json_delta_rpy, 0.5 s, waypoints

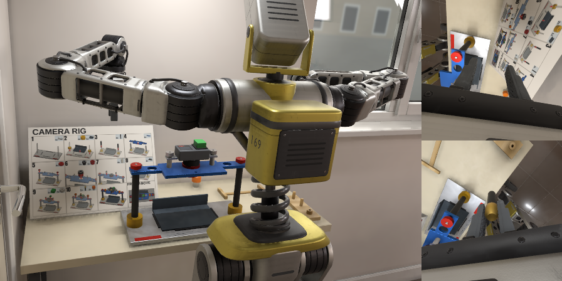R 281 -228 295, 0 0 -100, -67 -75 0, 20. L 435 322 352, 0 0 -100, 100 -1 0, 50. Base. Camera -772 477 668, 88 -36 -30, -35 -93 8

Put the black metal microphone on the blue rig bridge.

{"right": {"position": {"x": -1.9, "y": 185.7, "z": 11.8}, "rotation": {"roll": 0.3, "pitch": -0.1, "yaw": 15.7}, "grip": 0.10}, "left": {"position": {"x": 0.0, "y": 0.1, "z": -0.1}}}
